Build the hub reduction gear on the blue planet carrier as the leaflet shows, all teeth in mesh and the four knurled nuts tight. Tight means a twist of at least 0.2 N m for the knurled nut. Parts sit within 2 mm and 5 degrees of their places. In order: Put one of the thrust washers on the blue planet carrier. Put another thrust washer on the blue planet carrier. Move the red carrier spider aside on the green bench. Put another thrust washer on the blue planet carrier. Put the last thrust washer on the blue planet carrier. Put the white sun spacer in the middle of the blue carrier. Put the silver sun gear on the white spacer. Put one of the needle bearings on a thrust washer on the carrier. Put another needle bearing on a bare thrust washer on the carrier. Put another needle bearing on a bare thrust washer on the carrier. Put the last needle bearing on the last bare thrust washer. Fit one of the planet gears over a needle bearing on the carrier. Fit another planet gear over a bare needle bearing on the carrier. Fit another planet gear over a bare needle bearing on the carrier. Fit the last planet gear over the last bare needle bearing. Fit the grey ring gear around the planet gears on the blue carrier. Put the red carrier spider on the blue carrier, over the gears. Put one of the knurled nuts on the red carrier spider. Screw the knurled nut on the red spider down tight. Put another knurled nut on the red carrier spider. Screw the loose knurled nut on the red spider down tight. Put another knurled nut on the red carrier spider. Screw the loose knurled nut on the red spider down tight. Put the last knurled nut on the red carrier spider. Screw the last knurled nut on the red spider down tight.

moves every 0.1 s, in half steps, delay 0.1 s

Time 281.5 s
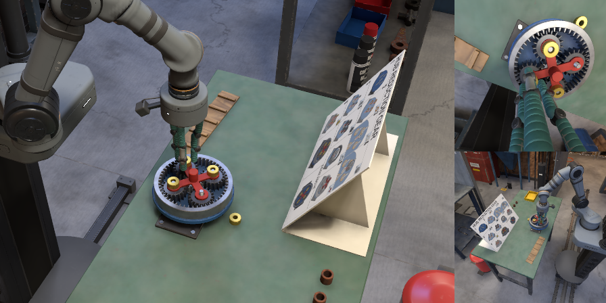C544 R488762512500600500571500429025e442653504

R500500498500620500500
R500500500500620500500
R500500500500620500500
R500500498500618500500
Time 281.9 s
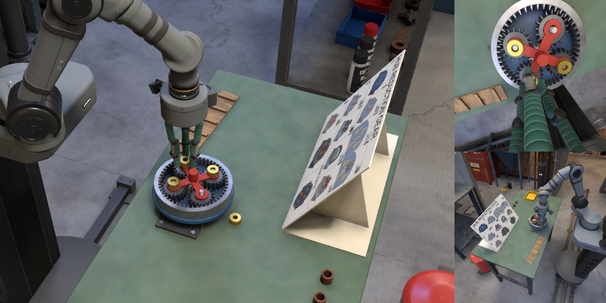C544 R488762512500600500488500401025e442652504

R500500498500618500500
R500500498500620500500
R500500498500620500500
R500500498500620500500e498502498
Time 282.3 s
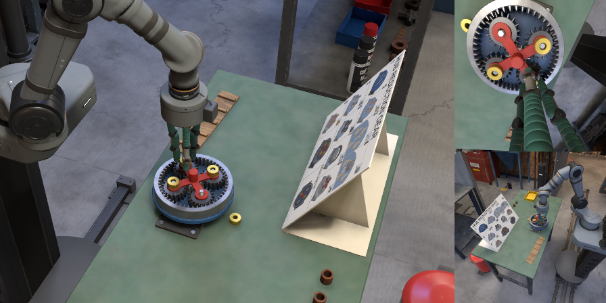C544 R488762512500600500415500447025e442652505

R500500498500620500500
R500500498500620500500
R500500498500620500500
R500500498500620500500
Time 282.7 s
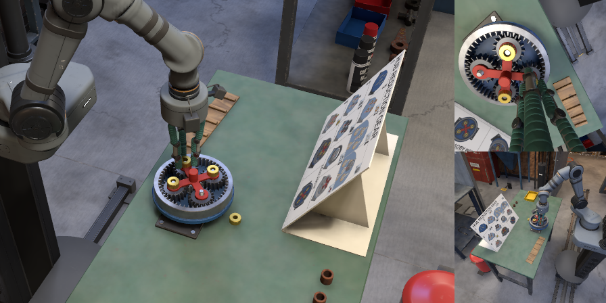C544 R488762512500600500406500534025e442652505

R500500498500618500500
R500500498500620500500
R500500500500612500500
R500500500500570500500
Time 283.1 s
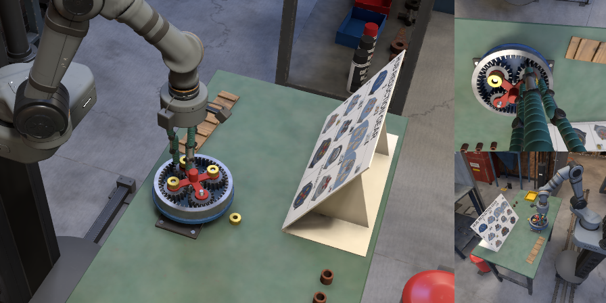C544 R488762512500600500467500595025e443651505

R500500500500524500500
hold
hold
R498500498500450500515
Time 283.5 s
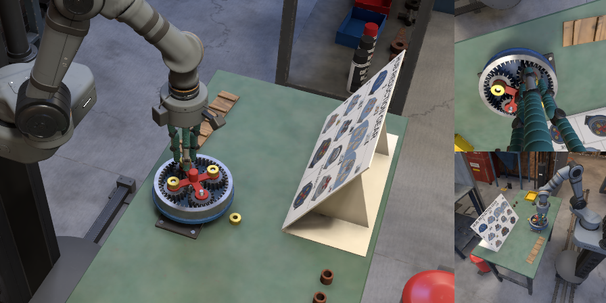C544 R488762512500600500487500599025e443651505

R498500498500400500508e494506492
R498500498500382500500
R498500500500380500500
R502500502500380500500
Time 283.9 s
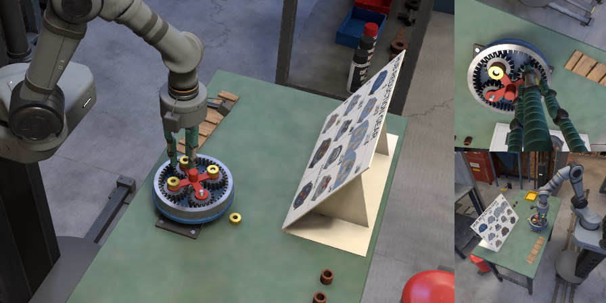C544 R488762512500600500427500568034e442652505

R502500502500380500500
R500500500500380500500
R500498500500380500500
R500500500500380500500
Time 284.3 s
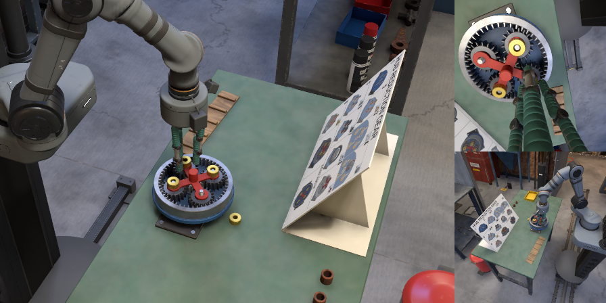C544 R488762512500600500401500484034e442652505

R500500500500380500500
R500500500500382500500
R500500500500382500500
R500500500500382500500
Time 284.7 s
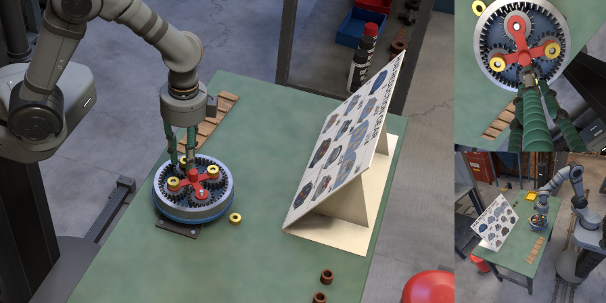C544 R488762512500600500451500413034e442652505

R500500500500380500500
R500500500500382500500
R500500500500382500500
R500500500500380502500
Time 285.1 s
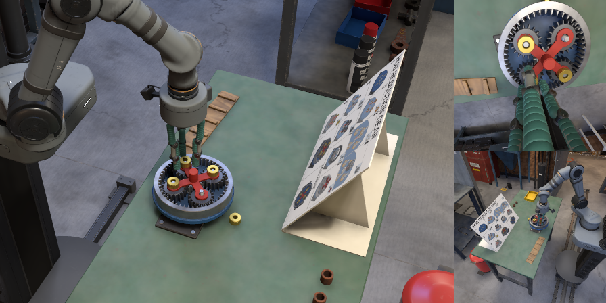C544 R488762512501600500537500407034e442652504

R500500500500380500500
R500502500500380500500
R500500500498382500500
R500500500498380500500
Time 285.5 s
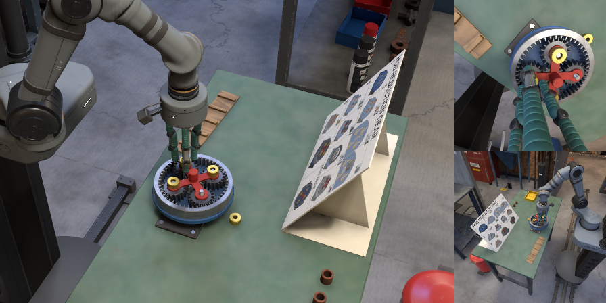C544 R488763512500600500596500472034e442652504

R500500500500380500500
R500500500500380500500
R500500500500398500487
R500500500500480500500e496506496
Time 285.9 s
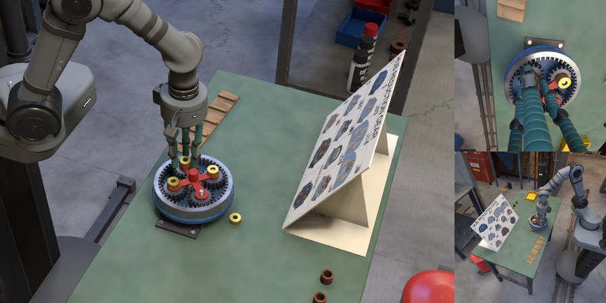C544 R488762512500600500583500556034e442652504

R500500500500570500500
R500500500500612500500
R500500500500620500500
R500500500500620500500
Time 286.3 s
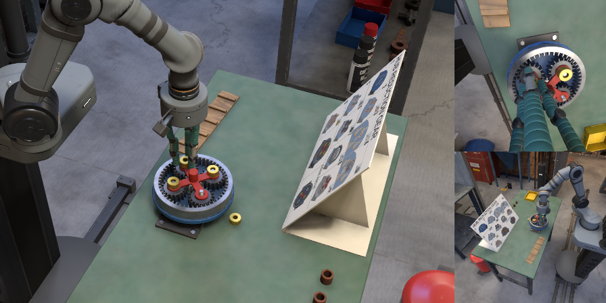C544 R488763512500600500600500500026e442653504

R500500500502620500500
R500500500502620500500
R500500500500620500500
R500500500500620500500
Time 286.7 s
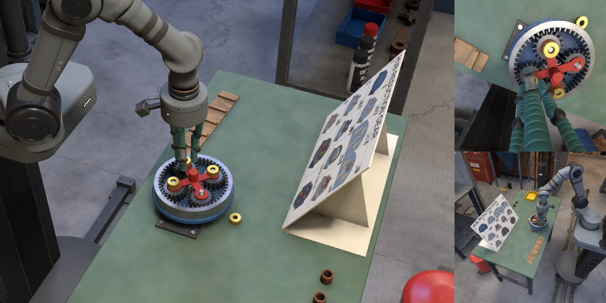C544 R488763512500600500562500421025e442653504

R498500500502618500500
R498500500502618500500
R498500500500622500500
R500500500500620500500e498504498
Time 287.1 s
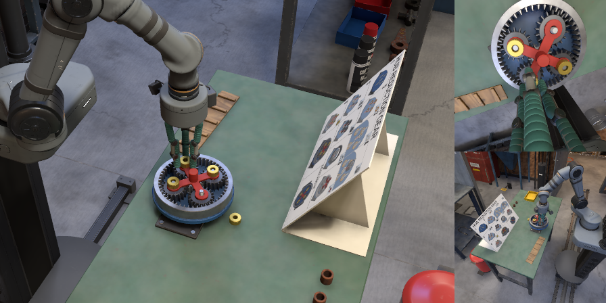C544 R488763512500600500489500401025e442652504

R500500500502620500500
R500500500502620500500
R500500500500620500500
R500500500500618500500
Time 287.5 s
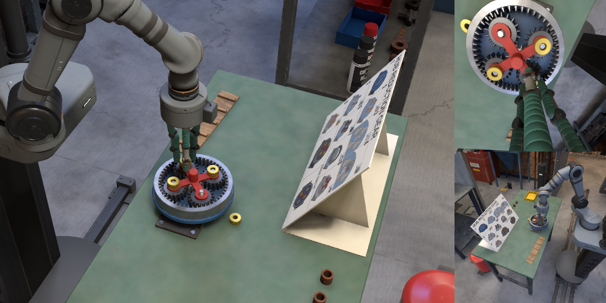C544 R488763512500600500410500457025e442652504

R500500500500620500500
R500500500500620502500
R500500500500620500500
R500500500500618500500
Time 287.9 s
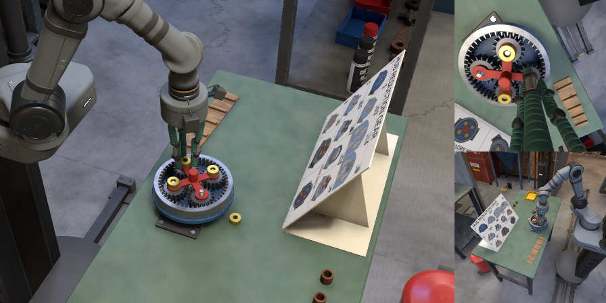C544 R488763512500600500406500534025e443652505

R500500500500618500500
R500500500500618500500e500504498
R500498500500612500500
R500498498500570500500
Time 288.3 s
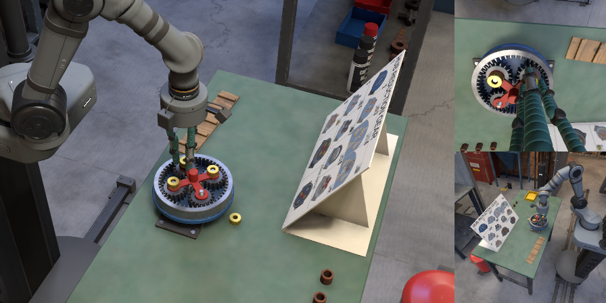C544 R488763512500600500467500594026e443652505

R500498498500524500500
R500498498500504500500
hold
R500498500500492500515
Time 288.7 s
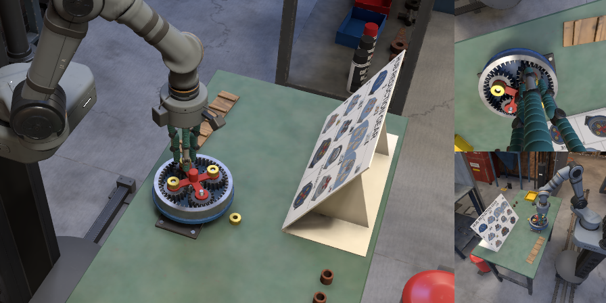C544 R488763512500600500487500599025e443652505

R500500500500450500508
R500500498500404500500
R500500500500384500500
R500500500500380500500
